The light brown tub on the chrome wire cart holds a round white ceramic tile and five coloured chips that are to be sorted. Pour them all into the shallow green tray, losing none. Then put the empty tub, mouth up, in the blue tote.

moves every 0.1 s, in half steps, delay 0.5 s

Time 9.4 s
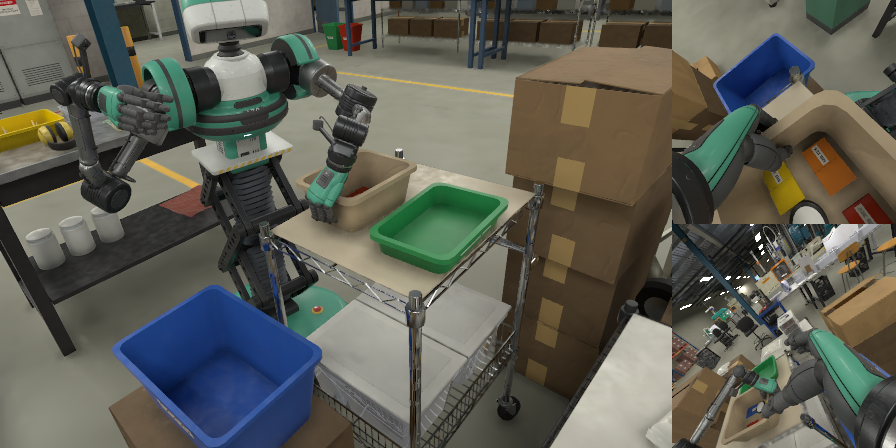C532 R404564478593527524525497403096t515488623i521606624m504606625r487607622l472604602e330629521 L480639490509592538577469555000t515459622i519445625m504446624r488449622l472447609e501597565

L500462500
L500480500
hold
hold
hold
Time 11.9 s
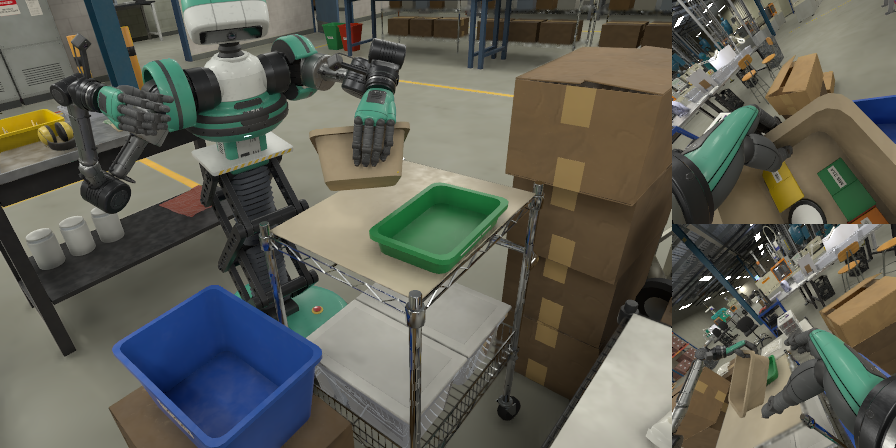C532 R404564477593527524525497403096t515488623i521606624m504606625r487607622l472604602e330629521 L504593457481597482510520597000t515459623i521445625m504446624r488448622l472447609e507580566

L603470494473460483500
L605472500474462480500
L602474505471464477500
L600476510470466473500
L592482513468472469500t503467481i499521489m501511494r500503499
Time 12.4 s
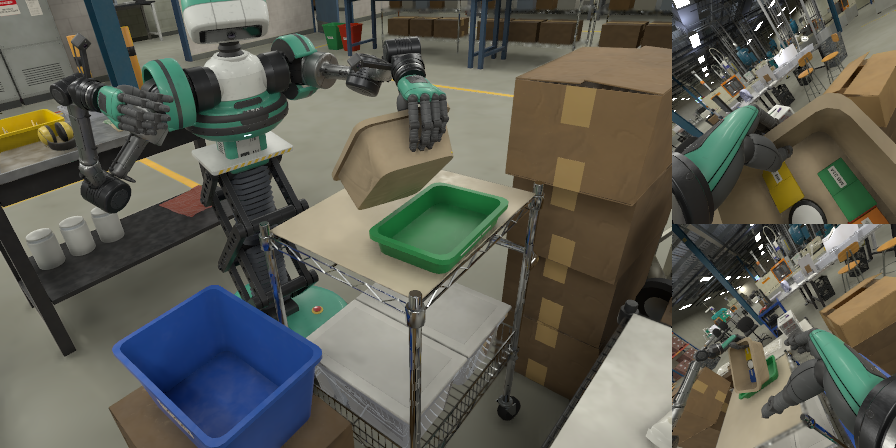C532 R404564477593527524525497403096t515488623i521606624m504606625r487607622l472604602e330629521 L530584448500590456476542587000t515460623i521445625m504446624r488448622l472447609e509578569

L584488512467478465500
L563494508470486465500
L541498503475494469500
L520500502479498473500
L507498505481500477500
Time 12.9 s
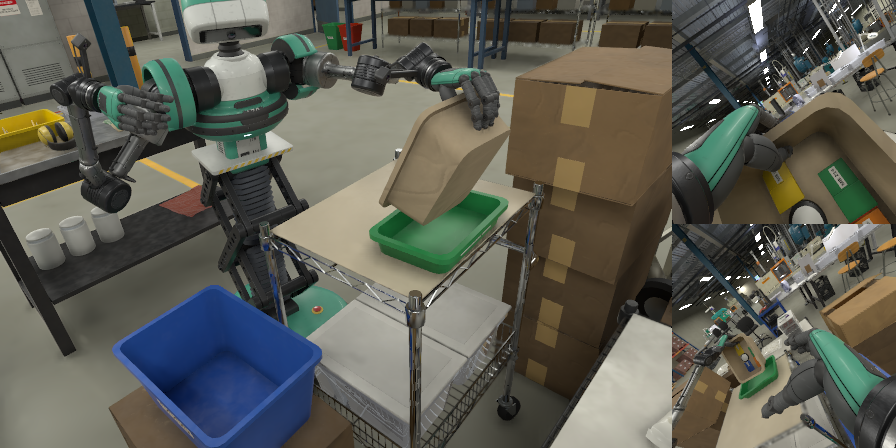C532 R404564478593527524525497403096t515488623i521606624m504606625r487607622l472604602e330629521 L557577448532573440462568563000t515460623i521446625m504447624r488449621l472447609e513580572

L495496507485500481500
L493494508487498484500e482540494
L492494509489498486500e485534497
L490496510489500486500e486532498
L492496512489500486500e491526505
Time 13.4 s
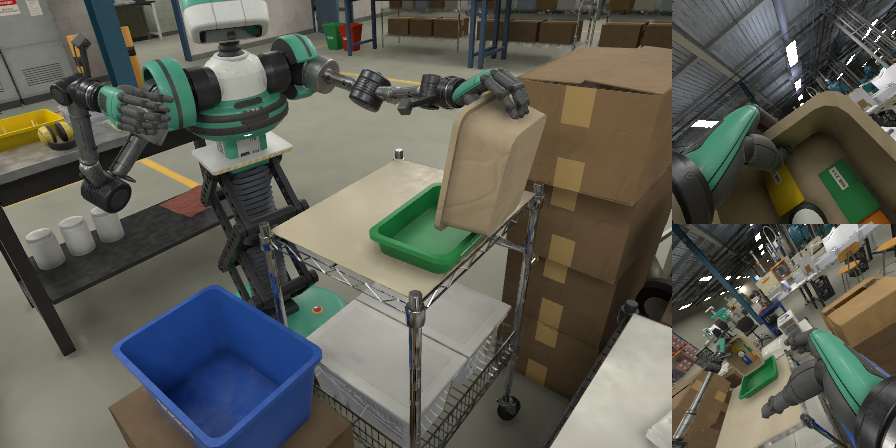C532 R404564477593527524525497403096t515488623i521606624m504606625r487607622l472604602e330629521 L570576449553546429479588542000t515460623i520446625m504447624r487449622l472447609e511590572

L489498512489500486500
L487496513489498486500
L484496513490500488500
L483498514490500488500
L481498515490500488500
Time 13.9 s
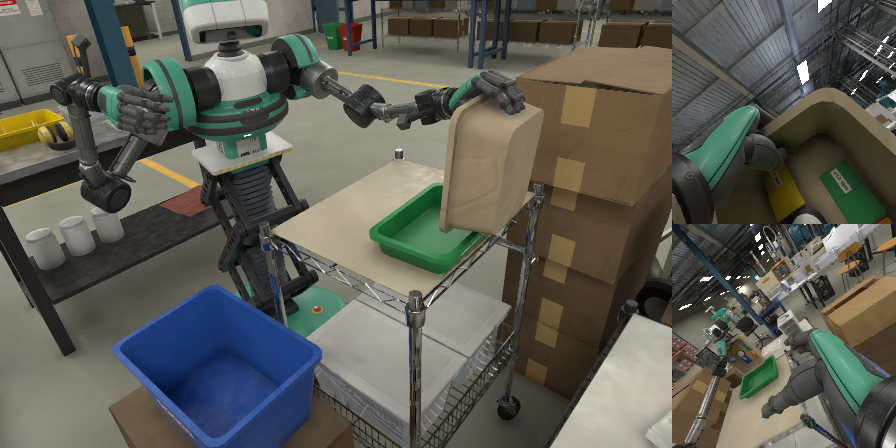C532 R404564477593527524525497403096t515488623i521606624m504606625r487607622l472604602e330629521 L569575451558531425490594532000t515459623i520446625m504447624r488449621l472447609e507600571

L481498515490500488500
L481494515489500486500
L483498517489500486500
L480498516489502486500
L476498522487502484500
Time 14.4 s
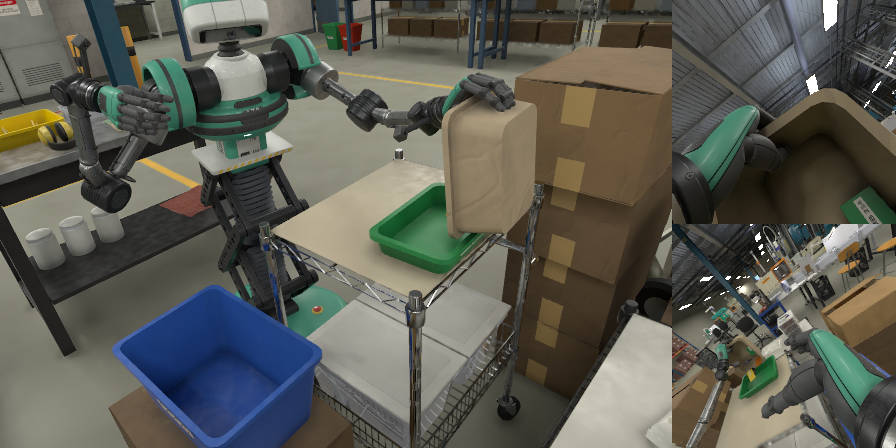C532 R404564478593527524525497403096t515488623i521606624m504606625r487607622l472604602e330629521 L566574454562517423502597523000t515460623i520446625m504447624r488449621l472447609e509604574

L469496525486500483500
L462498533482500478500t503468483i499522489
L453496538478500476500
L447498545476500473500
L441498548477500472500
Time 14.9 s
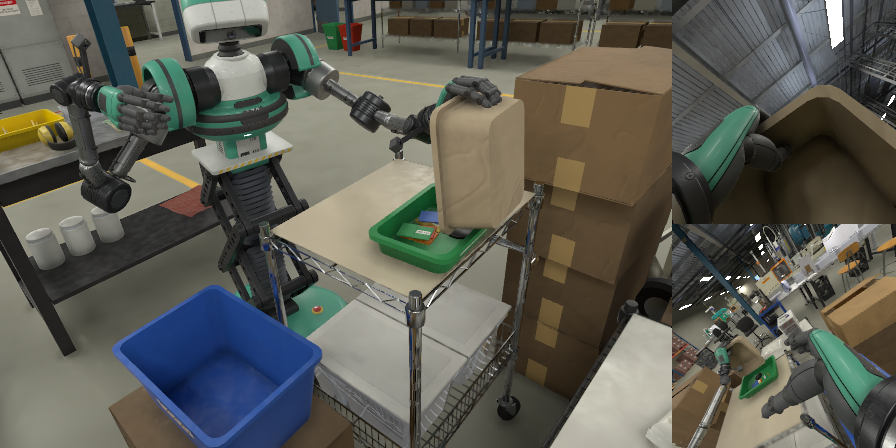C532 R404564478593527524525497403096t515488623i521606624m504606625r487607622l472604602e330629521 L561573458562502422513598513000t515459622i520445625m504447624r488449621l472447609e511607579

L444502548477500472500
L447504545479502473500e498522517
L459506535481502479500e496518511
L472506525486500483500e498510504
L484502513e500502500
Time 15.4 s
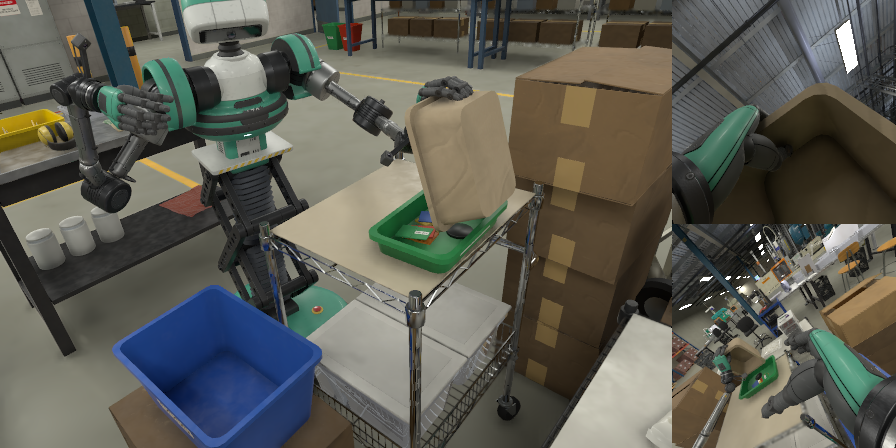C532 R404564478593527524525497403096t515488623i521606624m504606625r487607622l472604602e330629521 L549572467560476424533594497000t516458622i521445625m504447624r488449621l472447609e513612585

L494500505496500495500t502469483i499523488m501511493e499498498
L498498501e499498496
Le500500497
L500498500498500501500
hold
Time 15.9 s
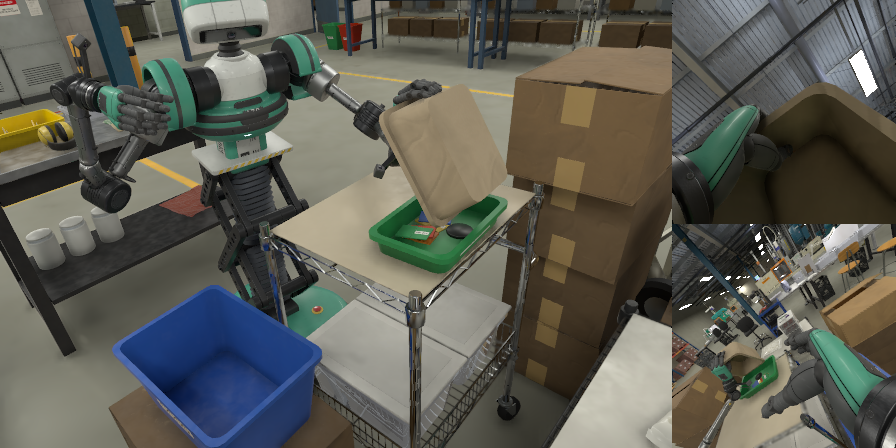C532 R404564478593527524525497403096t515488623i521606624m504606625r487607622l472604602e330629521 L538573476553454429550585483000t516458622i521445625m504447624r488449621l472447609e513617590

Rt500501501i500499501m500498500r500498500l500499501 L500496500
Rt500507501i500493501m500493500r500493500l500495503 L508488501499500506500
Rt500511501i500488501m500488500r500488500l500492504 L517476502500500513500
Rt500515501i500486501m500488500r500488500l501492504 L530462502503500523500i499523488m497512493
Rt500513500i500488500m500488500r500488500l501492504 L541452503503498533500
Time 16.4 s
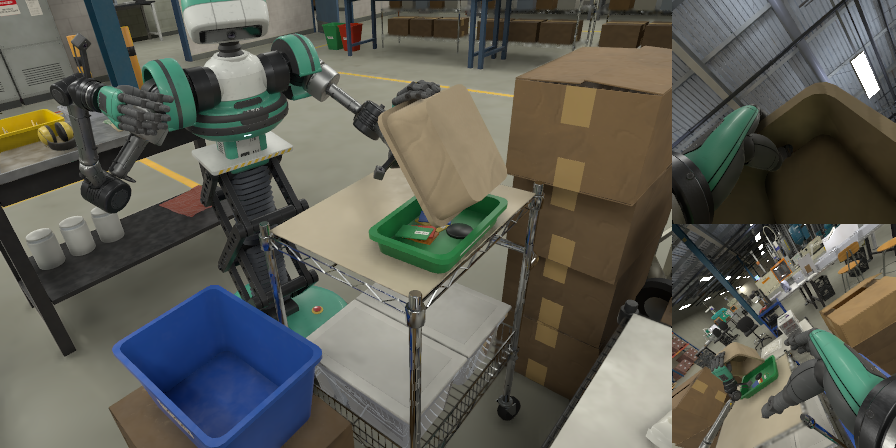C532 R404564478593527524525497403096t515488623i521606624m504606625r487607622l472604602e330629521 L538573477553453429550585482000t516459622i520445625m508447624r488450621l472447609e513617590

Rt500512500i500489500m500488500r500488500l500492503 L551446506504498540500
Rt500513500i500490500m500488500r500488500l500490502 L552450507505500547500m503509495
Rt500506500i500495500m500489500r500490500l500488501 L547460508507502551500
Rt500503500i500495500m500495500r500495500l500495500 L540474509507502551500
Rt500503500i500496500m500497500r500497500l500497500 L535484508507502551500t501469483m502511494
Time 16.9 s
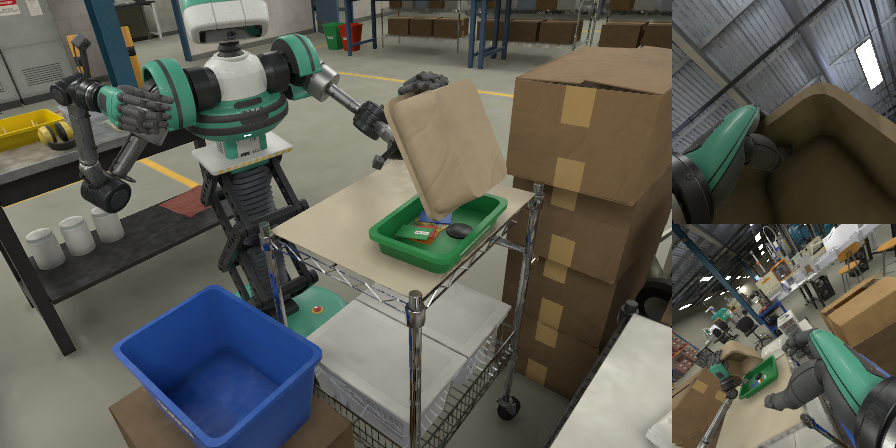C532 R404564478593527524525497403075t515502625i521591626m504593625r488593622l472596607e330629521 L543568477558461429540590483000t516459622i521445625m503448624r488450621l472447609e513617590

Rt500501500i500498500l500498500 L529492507507502551500e465514472
Rt501514498i500493499m500495499 L522500505507504551500e485498481
Rt500501500i500499500m500499500 L518506503507504551500i498522489m498512493e507484492
R510502500501502502500 L516514500507504551500e511480491
R522504495503504503500 L513520497504504550500e503482485
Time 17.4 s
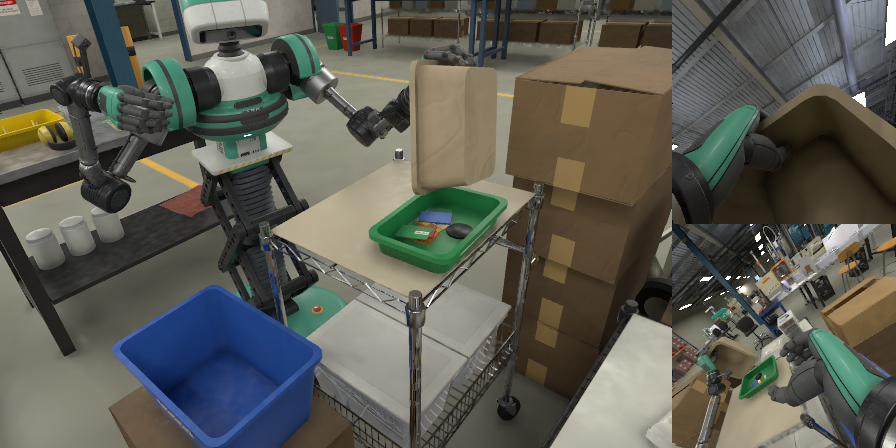C532 R404564478593527524525497403049t515515624i521579626m504578625r488578622l472581609e330629521 L555560478568492427499599488000t516459622i521445625m504447624r487449622l472447609e508621587

R544508491505508503500m500501500 L510530487503504552500t503467482i498519490m503510494r501505498e503478482
R564514484508512507500 L507532477501502553500e504470476
R589520480510518510500 L500536464501500553500e502462470
R606522476512522511500 L492536455500500551500e501454466
R601518478510522510500 L488532456499500544500e502456470
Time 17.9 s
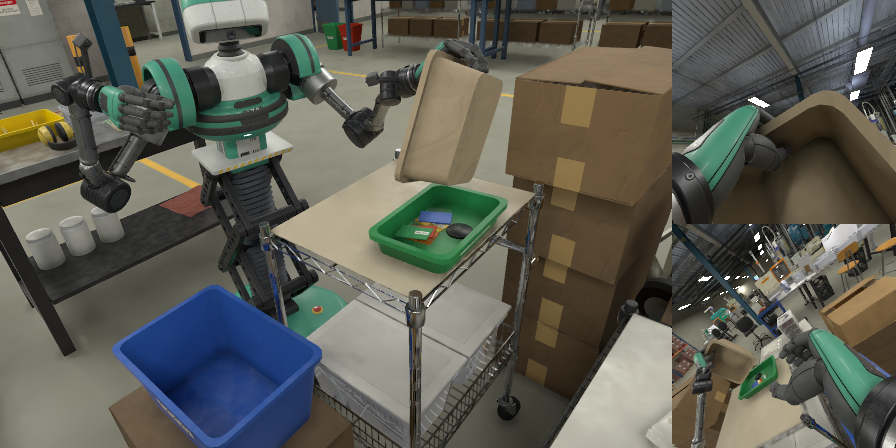C532 R405564477593528523525498403042t515518624i521576626m504576625r488577622l473579609e330629521 L561563479562526426456590495000t514460623i522447625m502448624r487448622l472447609e506620583

R585514481509520508500 L484530464499500537500e500464477
R571512484509518508500e498408450 L482526474501500533500e498472481
R565508481508518507500e527434447 L481526479499500531500e499474483
R563506480508520507500e563476441 L483530485501498530500t505466481i499519490m500511494e500482490
R566502480508520507500 L484532487500498528500e502486493
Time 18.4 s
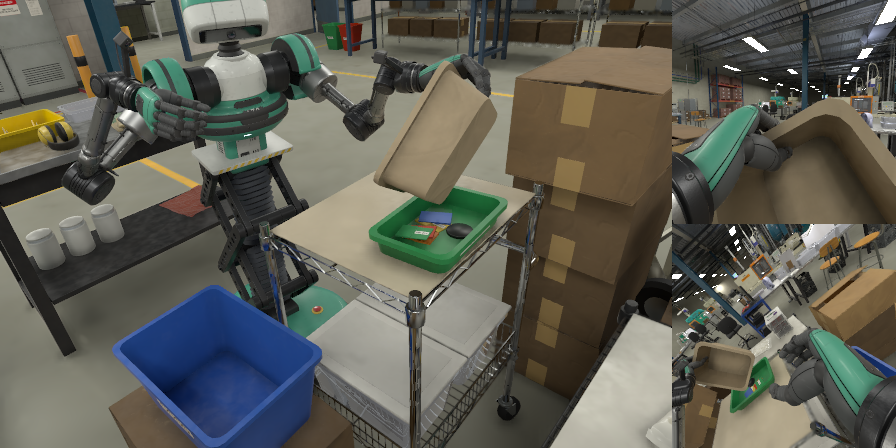C532 R426569472593533513512507401044t515517624i521576626m504576625r488577622l473579609e326618514 L560573470543550425422562496000t514461623i520448624m505447623r487447622l472447609e506612576

R571500484508518507500 L486536488498500530500i499518491r501507497e503488495
R585506481510522510500 L487548493499500537500i498516492e506490501
R602512477510530512500 L489560499499498547500e509490505
R615524477510536515500 L496574501499498550500i500518490m498512493e507498505
R621536478511538517500e647466479 L504580502499498550500t506465480i501519489
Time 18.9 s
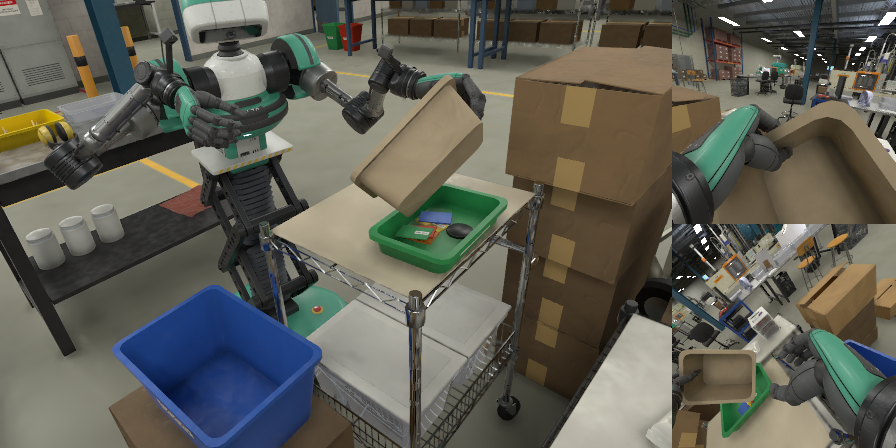C532 R444572467592539501496514401044t515517624i521576626m504576625r488577622l473579609e330600500 L555581464529560425408539495000t514461623i521448624m506447623r487447623l472447609e506605572

R618546477511544517500e632434489 L504576502500500541500
R612548474511548520500e628412500 L501564502499500531500i499516491m499510494
R591538479508550522500e624408514 L501544502499500521500i498514493
R566524483506546521500e611418526 L501528502500500513500t507464480i498513494m501509495
R538514490503536516500e582444529 L500512503i496509496m502508496
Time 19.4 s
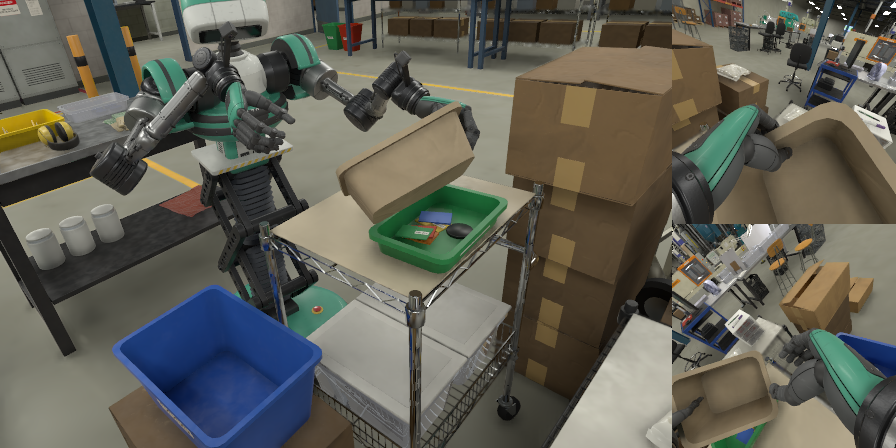C532 R468576460586549484471521407044t515517624i521576626m504576625r488577622l473579609e363600488 L552597463508565425400504493000t513461623i519448624m506447623r487447623l472447609e507603572

R515506493502524512500e549466522 L498502501500500503500i494506498m502509496l501502499
R500504497502512506500e522482511 Li495510495m501510495
R497500500 L497496500500500503500i497514493
L498496501i497516491m500511494
R501500502500500500500 Lt507465480i496514493
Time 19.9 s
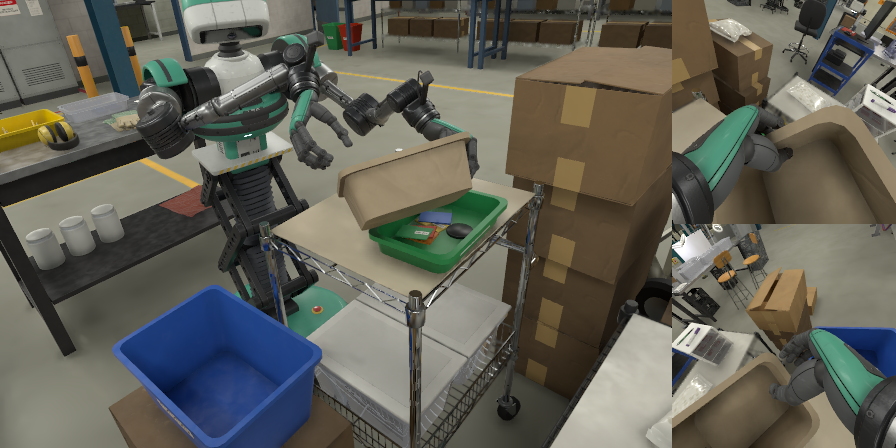C532 R491586454564564458433519428044t515517624i521576626m504576625r488577622l473579609e395581489 L552610463494565424402483493000t514462624i526450623m504447623r487446623l472447609e506607573

Li495512494
Li497515493m501510495r501507497
R495506509498506494500e495498497 L498490501i500518491m501509495
R489518522494514489500e492498496 L498484501i497515493
R488530527493518485500e495500497 L498476501t507463479i495510495
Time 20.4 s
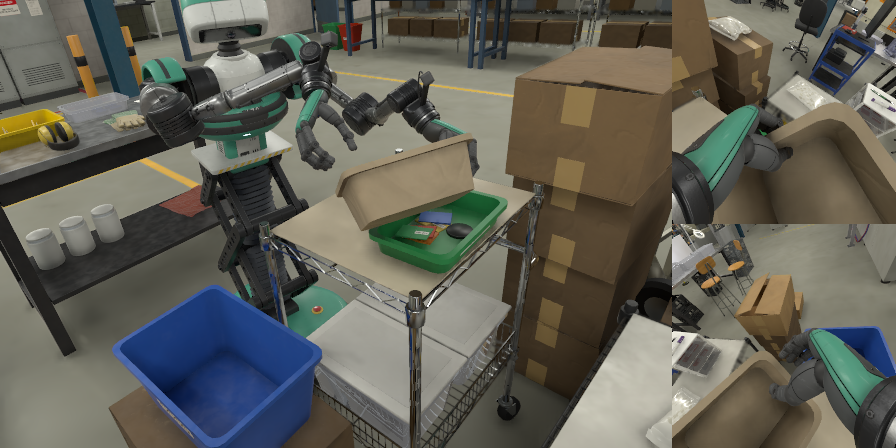C532 R492586453558567453427517433044t515517624i521576626m504576625r488577622l473579609e402576492 L552610463494565424402482493000t514461623i524449624m504447623r487447623l473448609e506606573

R492532525493518485500t500502500i500497500m500498500r500498500e496500498 L498470501i496513493r502507497
R499544506494514489500t500508500i500492500m500493500r500492500l500494500e500496500 L498474501
R511548481t500512500i500487500m500488500r500488500l500489500e505488503 L500480500
R519550467t500512500i500487500m500488500r500488500l500489500e511484507 L500488500
R522546467t500511500i500493500m500489500r500489500l500489500e515490509
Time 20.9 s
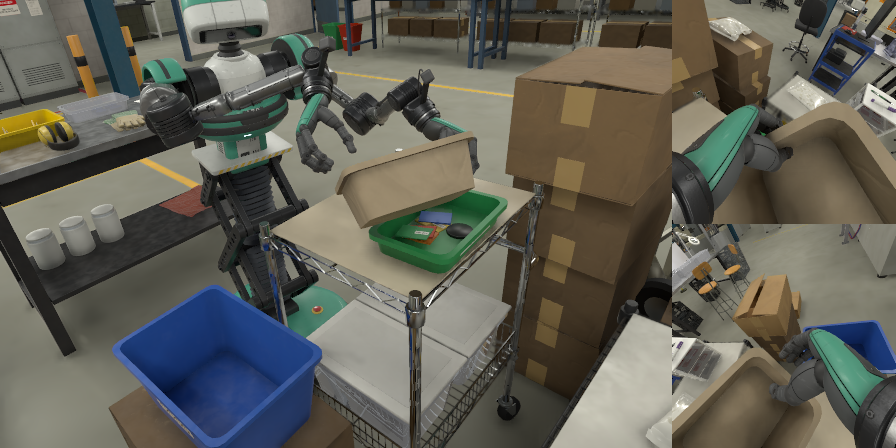C532 R491589456558563448424519438044t515517624i521576626m504576625r488577622l473579609e401576492 L552609463494565424402482493000t515462623i524449624m504447623r487447622l473449609e506606573

R520544471t500504500i500494500m500495500r500494500l500494500e518494509
R520540474t500504500m500496500r500496500l500494500e520502509
R520534477t500506498i500494498m500498499
R516528482t500501500i500499500m500499500
R510516490t500501500i500501500
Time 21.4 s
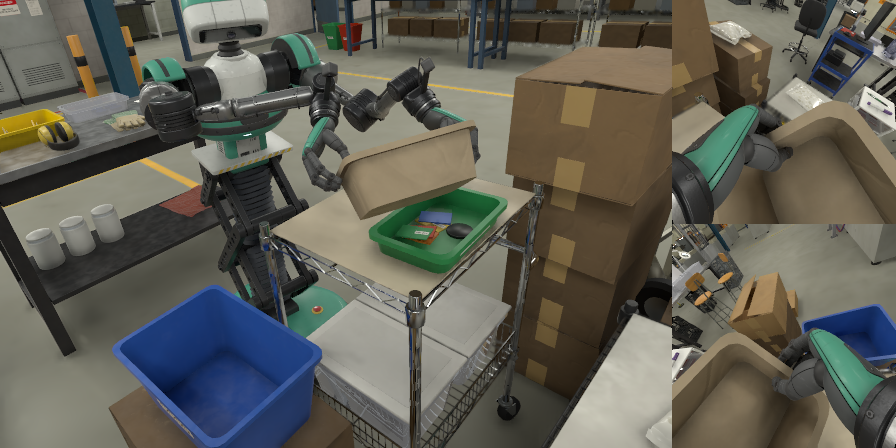C532 R493600453558557441421522443018t515530625i521562626m504563625r488564622l472568610e402574492 L552604463494565424402482493000t515461623i523448624m504447623r488447622l473449609e506603572

R502506496t500498500i500501500 L500496503500500503500
Rt500501500i500501500
Ri500498500m500498500r500498500l500497500
Rt500499500i500495500m500495500r500494500l500494500
Rt500499500m500495500l500494500
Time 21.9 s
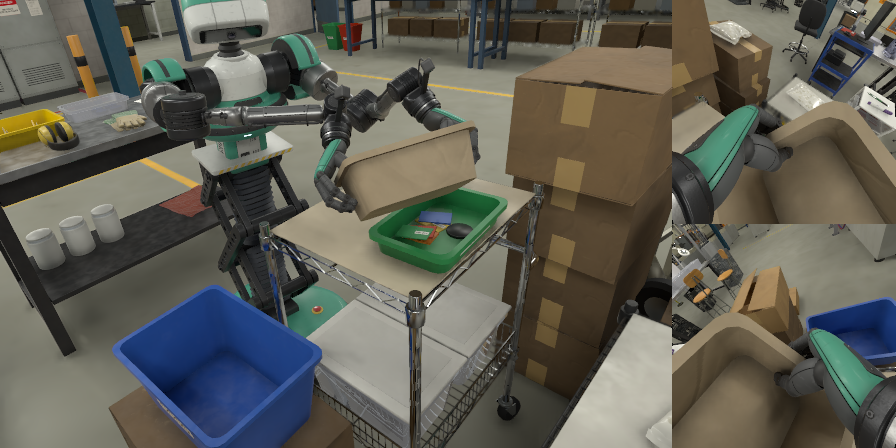C532 R498610447557557441421522443007t515535624i521557625m504558625r488558622l472560610e407575495 L552604463494565424402482493000t515461623i523448624m504447623r488447622l473449609e506604572

Ri500495500m500494500r500495499
Rt501513496i499494497m500498498r500496500l501496500
Rt503528488i499487493m500495496r500497500 Lt509464479i497515493r501508496
Rt505539478i498480488m501492494
Rt505537479i498478488
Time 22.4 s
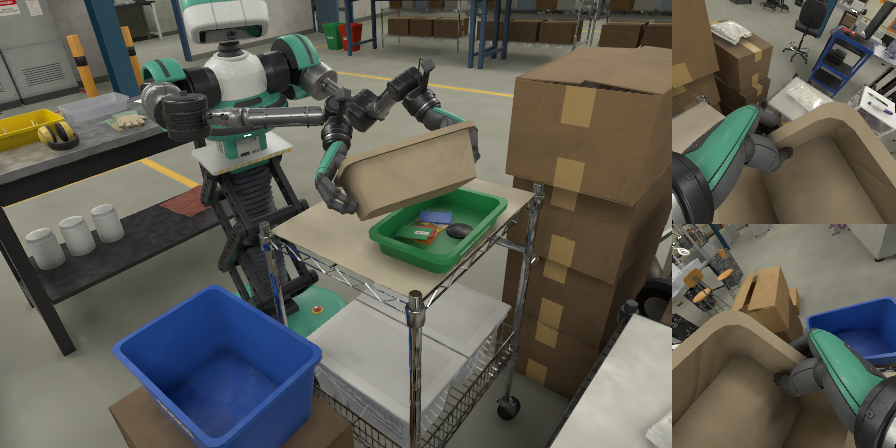C532 R498610446558557442421521443005t515535624i521554626m504555626r487554622l472556610e407576495 L552604463494565425402482493000t515461623i523448624m504447623r488447622l473449609e506603571

Rr501493497
hold
Rr501495497
Rr501497498 L500498500500500500500t507468483i499513494m501508496r501506497
Lt503486495i500506498m500503499r500502499
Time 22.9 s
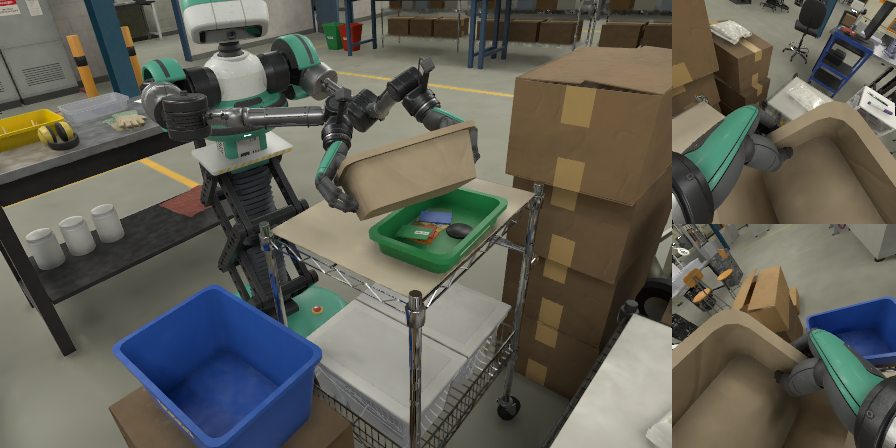C532 R498610447558557442421522443000t516539623i522553625m505552624r487550622l473551610e407576495 L552604463494565424402482493000t515461623i521448624m504447623r488448622l473449608e506604571

Rt504536480r501494497 Lt500501500i501500500m500499500r500499500
L500498503t500501500i501499500r500499500l500499500
Lt500501500i500498500m500498500r500498500l500497500
Lt501501499i500497500m500497500r500497500
Rr502495498 Lt501503499i500495500m500495500r500495500l500494500
Lt501510500i500489501m500489501r500488500l499489501
Rr502493497 Lt500514501i500484501m500484502r500485500l498482501
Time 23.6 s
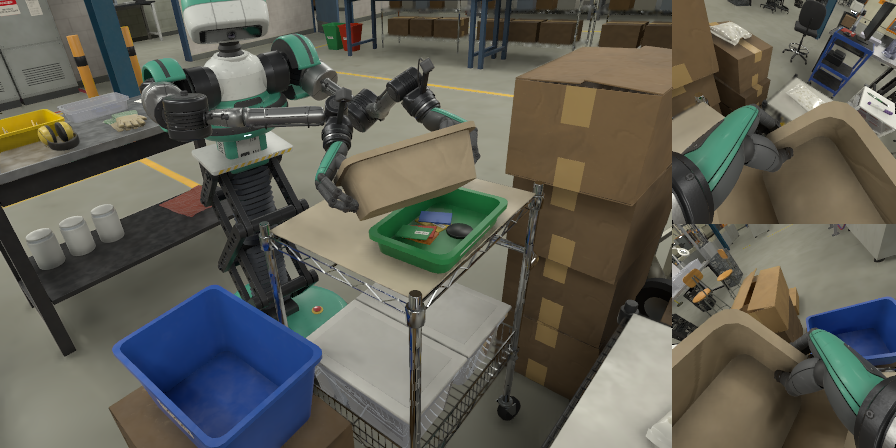C532 R498610446557557441421521443000t516539623i522553625m505552624r487549621l473551610e408576495 L552604463494565425402483493001t514463624i521448624m504447623r487447622l473449608e506603571

Lt500517501i500481501m500483502r500483500l499480501
Lt500515501i500483501m500484501r500483500l500485500
Rt504535480r501492496 Li500489500l501490499
Lt500505500l501493499
hold
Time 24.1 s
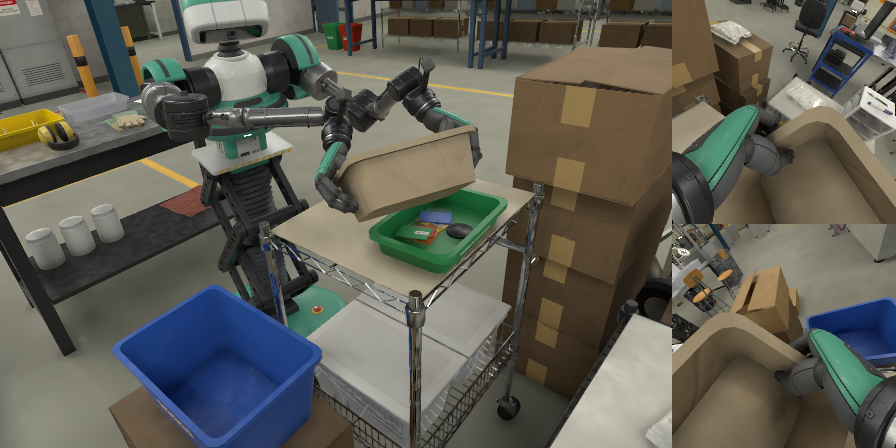C532 R498610446557557441421521443000t516539623i522553625m505552624r488550622l473551610e407576495 L552604463494565424402482493013t515468623i521441624m504440624r487440622l473441609e506603571

hold
hold
hold
hold
hold
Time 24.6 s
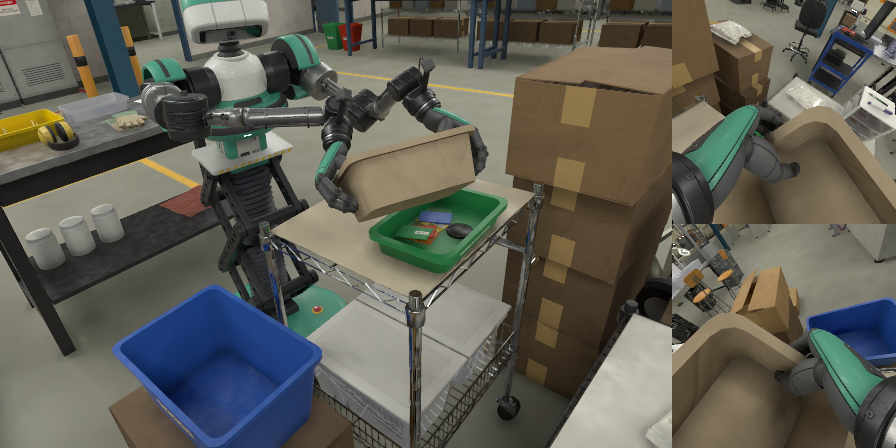C532 R498610446557557441421521443000t516539623i522553625m505552624r487550622l473551610e407576495 L552604463494565425402482493055t515488625i521418625m504418625r487418622l473418609e506603571

Rm500492496r502491495
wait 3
L498490507
L495478517e512498511
L494468525e523494520
L495460532e525492521
L493454539
L491444543
L491440553
L490438564
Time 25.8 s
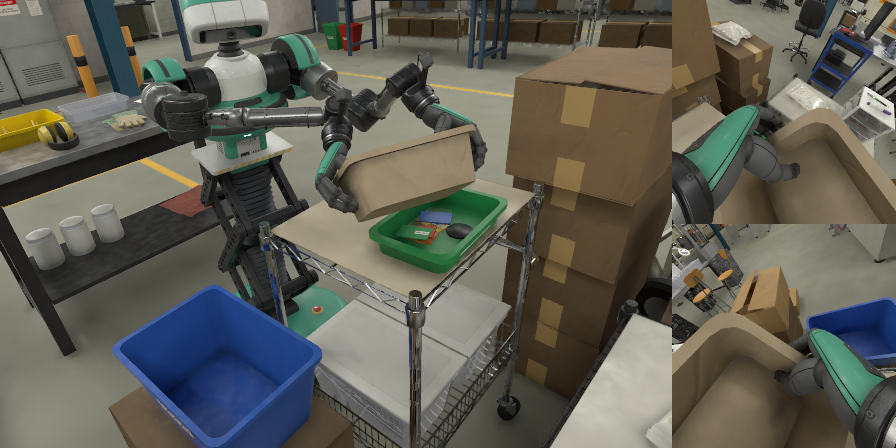C532 R498610446557557441421521443000t516539623i522553625m505552624r487550622l473551610e407576495 L551601465494565424402482493056t515489624i521418625m504418625r487417622l473416609e507603572

L500448582
Rt503535481r502490495 L511462594
L519470600
L522472601e530510560
L522472598e529506559
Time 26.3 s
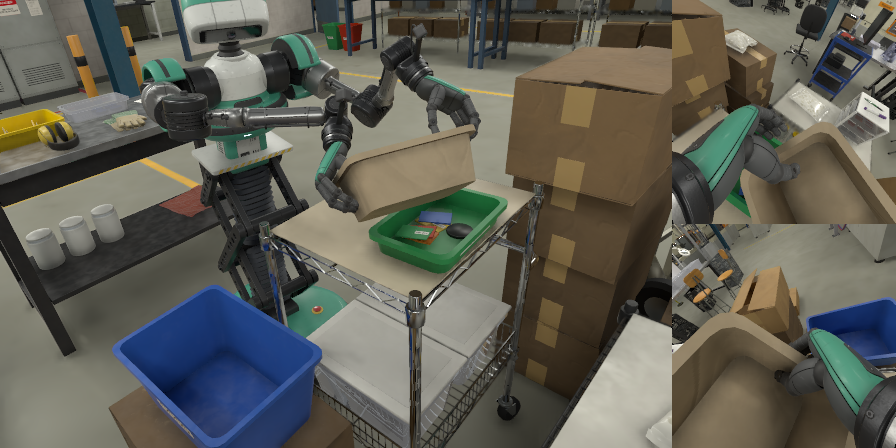C532 R498610446557557441421521443000t516539623i522553625m505552624r487550622l473551610e407576495 L550588476494565424402482493056t515489624i521418625m504418625r487417622l473416609e512602577

L520474592e525504554
L515482573
L511484552
L507492528
hold
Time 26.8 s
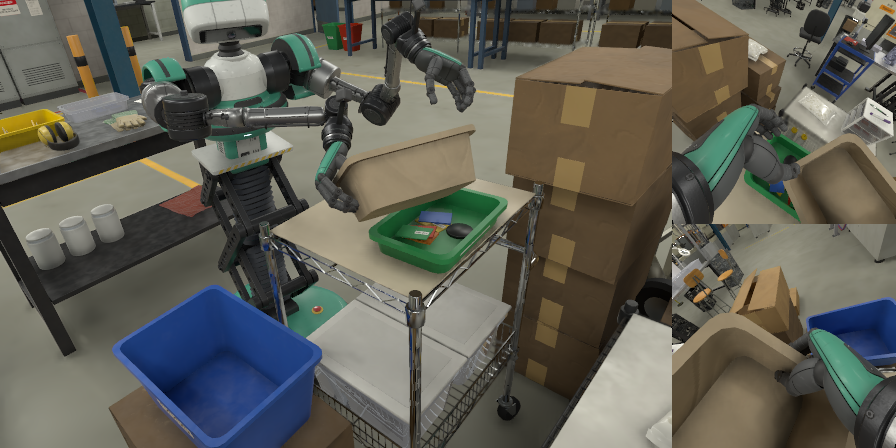C532 R498610446557557441421521443000t515539623i522553625m505552624r486549622l473551610e407576495 L553579499494565424402482493056t515489624i521418625m504418625r487417622l473416609e519606589

hold
hold
R484496493504504499500 L498498501
R463494483507508502500
R436494474511514504500
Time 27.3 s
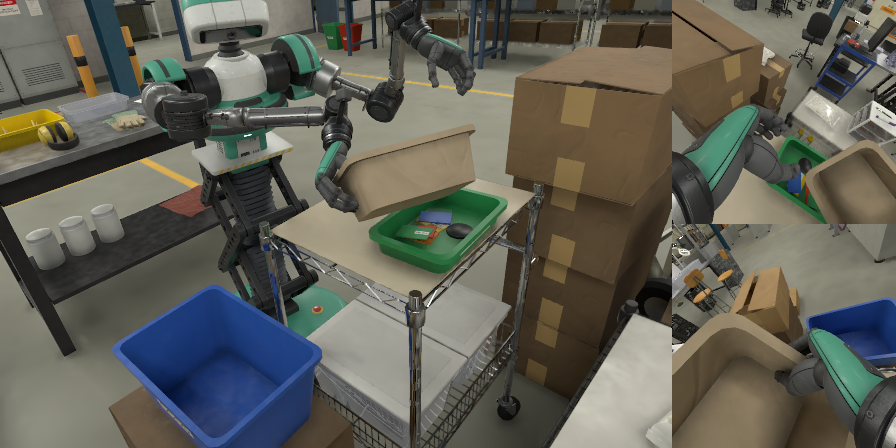C532 R498610447557557441421521443000t515539623i522553625m505552624r486549622l473551610e407576495 L556575513494565424402482493056t515489624i521418625m504418625r487417622l473416609e523607599

R415500471514518504500
R396502466518522503500
R384504467521526504500m499493497r504490494
R376506474524528504500
R374510481524530504500
R373514489524530501500m501494497r500493495
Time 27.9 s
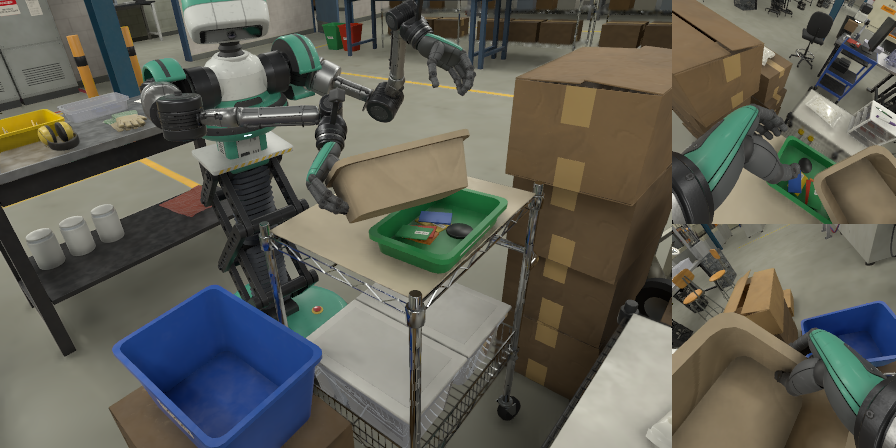C532 R491610444553561441417521448000t515539623i522552625m505552624r486549622l473551610e404575493 L556575513494565424402482493056t515489624i521418625m504418625r487417622l473416609e523607599

R374516493524532498500r499494496e419490488
R373520502524532498500e414470495
R375522511523532497500e413466500
R375526521522530495500m500493497r501492495e404484505
R378528526519530495500e404490511
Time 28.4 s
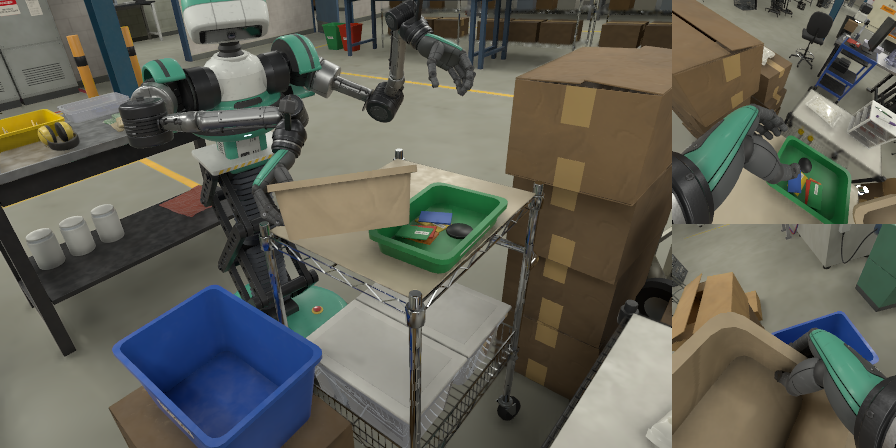C532 R461612436537573443407525472000t516539623i522553625m503552624r490549621l473551610e386575486 L556575513494565424402482493056t515489624i521418625m504418625r487417622l473416609e523607599

R383542530519528495500e409506514
R394558534519526495500e414520518
R408580533516526495500e431530517
R424596530513524494500e444532517
R439608526513524494500e462532513
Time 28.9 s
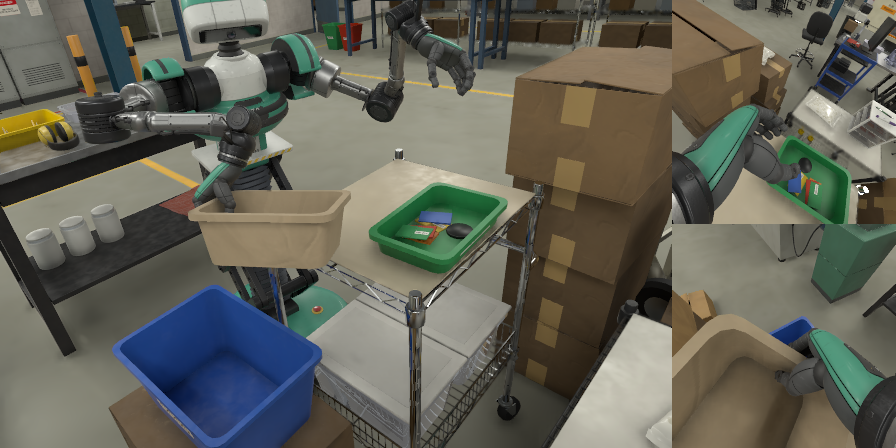C532 R429618438524583450404529503000t515539623i522553625m504552624r488550620l473551610e363570485 L556575513494565424402482493056t515489624i521418625m504418625r487417622l473416609e523607599

R452614523511526494500t504535480i498478488r501494497
R465616518509526495500
R477614513507524497500
R488604507506520498500
R495588504503514500500
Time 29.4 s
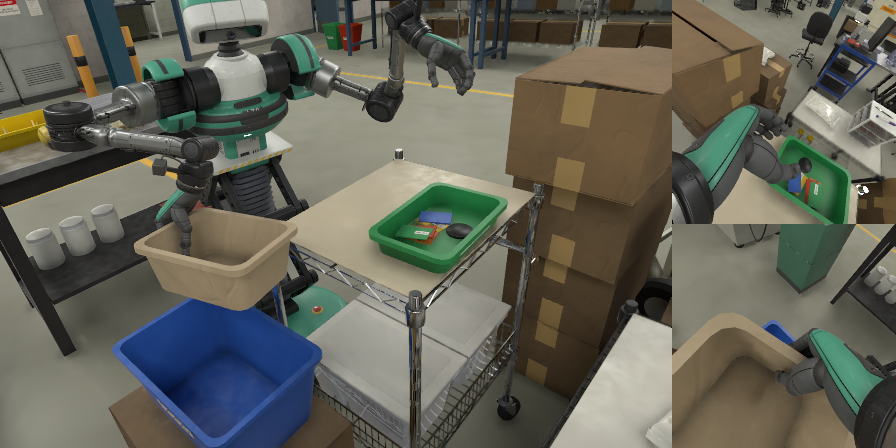C532 R403635445516589458409530529000t515539623i522553625m504552624r488550620l473551610e344575490 L556575513494565424402482493056t515489624i521418625m504418625r487417622l473416609e523606599

R501562502
R501540502499502498500
R500518500
hold
hold
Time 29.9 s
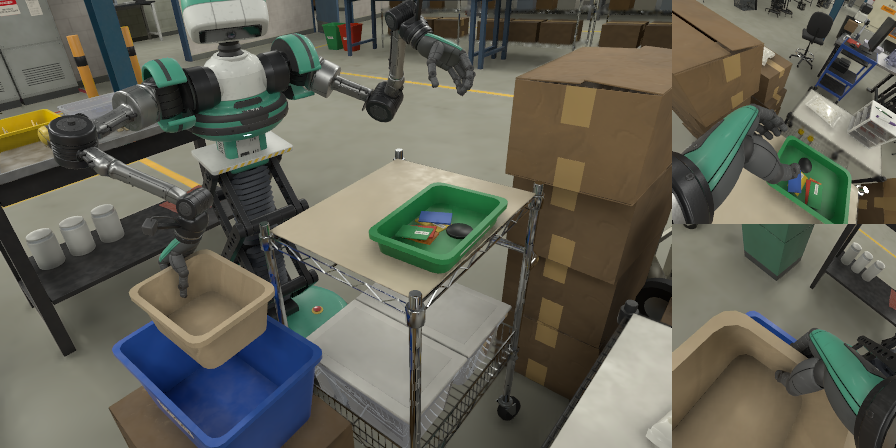C532 R395665450510592463418529550000t515539623i520553625m504552624r488549620l473551610e343584490 L556575513494565424402482493056t515489624i521418625m504418625r487417622l473416609e523606599

hold
Ri499477488m501492496r501496498
hold
R501496502
hold
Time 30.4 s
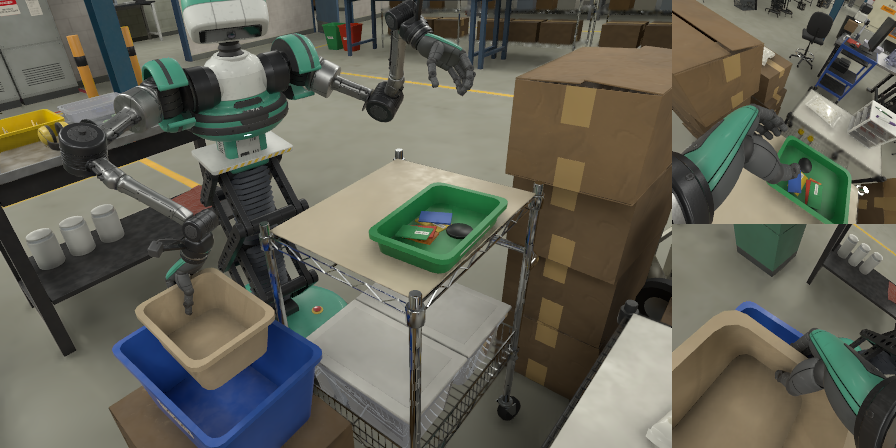C532 R395675450509592463420529552000t515539623i520553625m504552624r488549619l473551610e347588489 L556575513494565424402482493056t515489624i521418625m504418625r487417622l473416609e523606599

hold
hold
R500518500
R499540498
R497566500499498496500
R499578498
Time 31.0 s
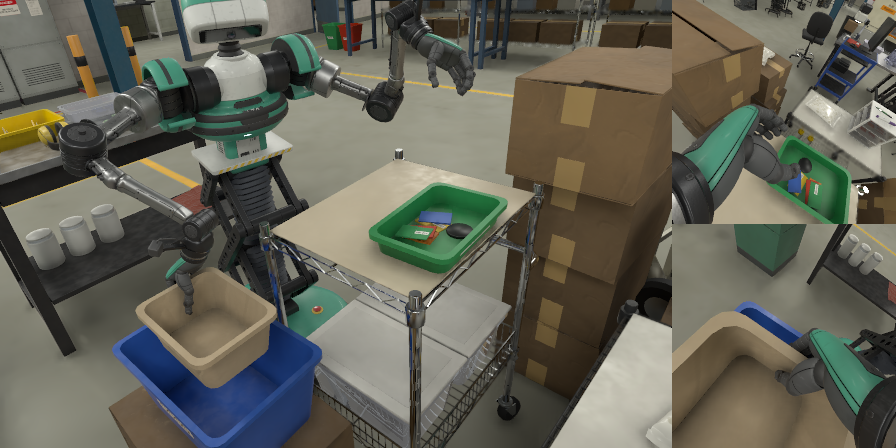C532 R395675450509592463420529552000t515539623i521553625m504552624r488549620l473551610e347588489 L556575513494565424402482493056t515489624i521418625m504418625r487417622l473416609e523606599

R499586498499498496500t504535481i498476488r501496499
R499588498497498497500
R499590498
R498592501
R498594501
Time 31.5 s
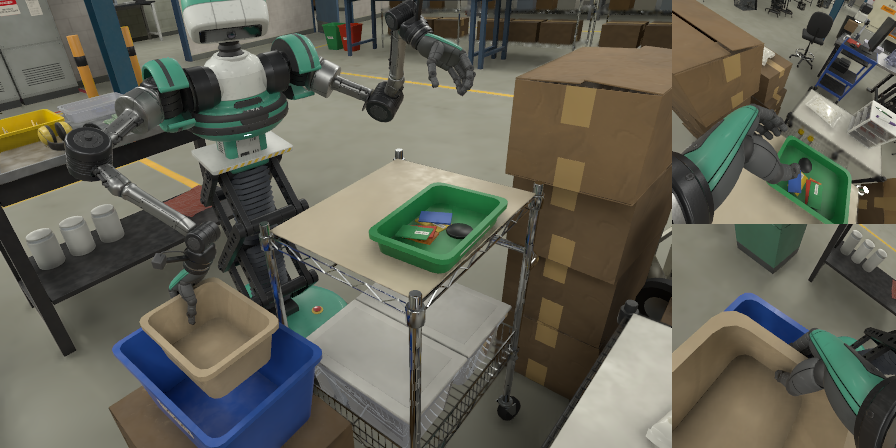C532 R395685449510592463420530552000t515539623i521553625m504552624r488549620l473551610e349591489 L556575513494565424402482493056t515489624i521418625m504418625r487417622l473416609e523606599

R498594501
R501586502
R501576502
R500558500
R500542500
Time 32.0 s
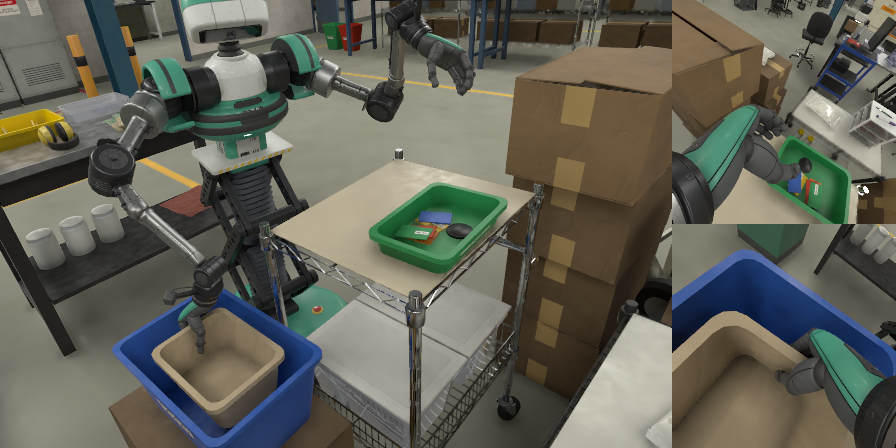C532 R395708449511592463419530551000t515539623i520553625m504552624r488549620l473551610e358602489 L556575513494565424402482493056t515489624i521418625m504418625r487417622l473416609e523606599

R500530500
R500524500
R500514500
hold
hold
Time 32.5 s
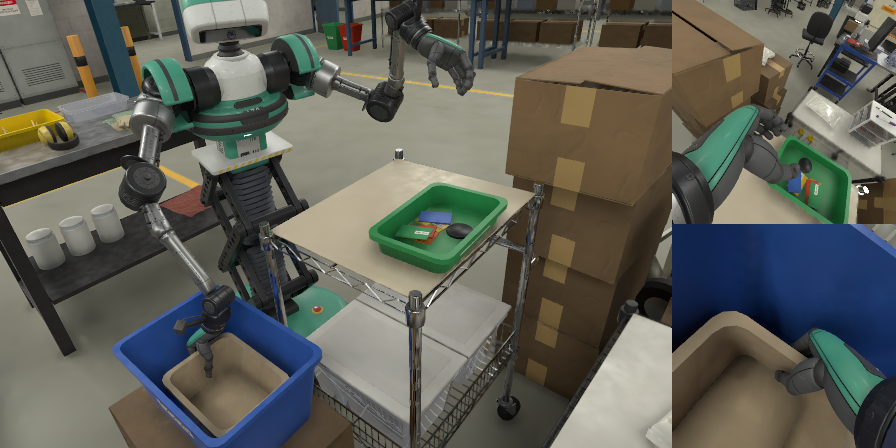C532 R395728449511592463419530551000t515539623i520553625m504552624r488549620l473551610e369616494 L556575513494565424402482493056t515489624i521418625m504418625r487417622l473416609e523606599

hold
R498510501t503532484i499479489r500498499
R500512503t501516494i500490496m500497499r500499500
Rt500499500i500501500m500501500r500501500
Rl500501500
